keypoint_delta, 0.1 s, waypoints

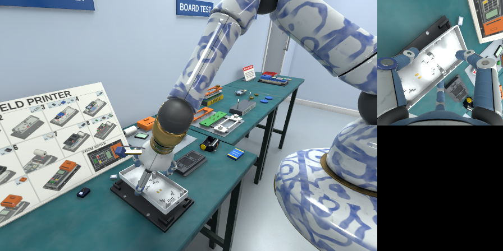R -114 397 462, -36 88 30, 25 -22 94, 87, tips 0 -55 147, 37 22 146, -48 29 147. Base. Camera 469, 1 45 89, 100 -2 0

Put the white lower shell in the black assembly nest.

R498504499502496513488501484t500507500i501501500m507490500
